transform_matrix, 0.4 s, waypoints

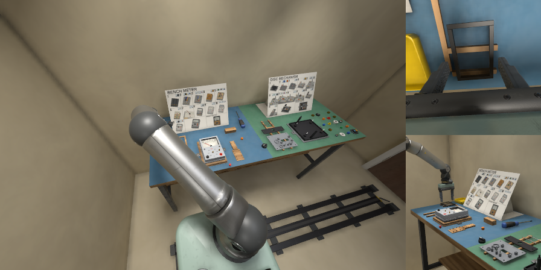R 601 259 49, 0 0 -100, -100 -1 0, 78. Base. Head -14 48. Camera 9 131 728, 64 -16 -75, -24 -97 0
matrix: 0.008 -1.000 0.002 0.601 -1.000 -0.008 -0.003 0.259 0.003 -0.002 -1.000 0.049; gripper: 0.078
base: 0.000 0.000 0.000
head: -0.245 0.845

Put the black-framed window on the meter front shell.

matrix: 0.008 -1.000 0.001 0.601 -1.000 -0.008 -0.003 0.258 0.003 -0.001 -1.000 0.027
